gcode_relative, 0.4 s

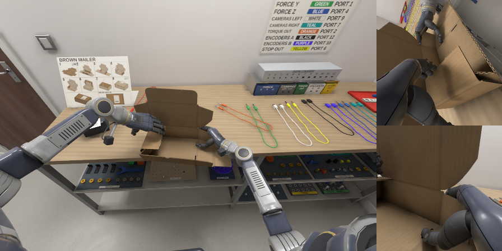R 599 -102 904, 37 69 -62, 84 4 54, 49, tips 27 16 123, 21 84 125, 4 76 125, -12 74 122, -27 75 110. L 589 133 973, 38 -1 -93, 4 100 1, 96, tips 15 16 121, 21 -115 119, 4 -110 123, -13 -110 120, -28 -106 101. Base. Head -5 44. Camera 112 -7 1470, 72 -6 -69, -9 -100 0

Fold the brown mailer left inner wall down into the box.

T1 G91 G1 X-0.3 Y0.2 Z0.4 A0.0 B0.0 C0.0 S54.8
T2 G91 G1 X-12.0 Y7.5 Z0.2 A0.6 B0.8 C15.3 S96.0
T2 M100 (index) -0.5 7.6 3.8
T2 M100 (little) -0.2 -1.0 -0.6
